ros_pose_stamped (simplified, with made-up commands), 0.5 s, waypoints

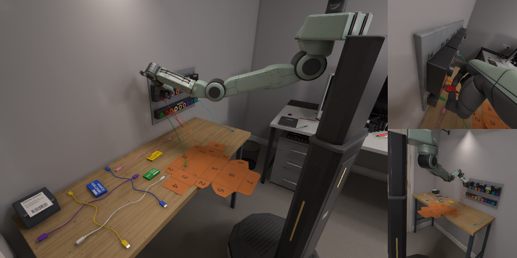R 739 394 297, 31 10 -95, 31 -95 0, 4, tips 22 40 128, 25 74 131, 8 54 75, -14 52 67. Base. Camera -363 879 689, 74 -50 -45, -56 -83 0
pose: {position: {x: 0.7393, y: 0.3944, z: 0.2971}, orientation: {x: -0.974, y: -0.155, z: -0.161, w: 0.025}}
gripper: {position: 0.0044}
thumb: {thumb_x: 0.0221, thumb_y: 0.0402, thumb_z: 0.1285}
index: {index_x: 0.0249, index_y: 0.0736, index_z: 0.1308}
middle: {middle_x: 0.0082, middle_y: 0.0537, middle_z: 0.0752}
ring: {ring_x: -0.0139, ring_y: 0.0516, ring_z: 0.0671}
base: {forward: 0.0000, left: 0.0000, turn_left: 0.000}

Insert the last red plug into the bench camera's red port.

pose: {position: {x: 0.7432, y: 0.3969, z: 0.2970}, orientation: {x: -0.975, y: -0.155, z: -0.160, w: 0.024}}
gripper: {position: 0.0000}
thumb: {thumb_x: 0.0253, thumb_y: 0.0586, thumb_z: 0.1194}
index: {index_x: 0.0280, index_y: 0.0541, index_z: 0.1188}
middle: {middle_x: 0.0082, middle_y: 0.0546, middle_z: 0.0753}
ring: {ring_x: -0.0139, ring_y: 0.0515, ring_z: 0.0672}
base: {forward: 0.0002, left: 0.0000, turn_left: 0.000}
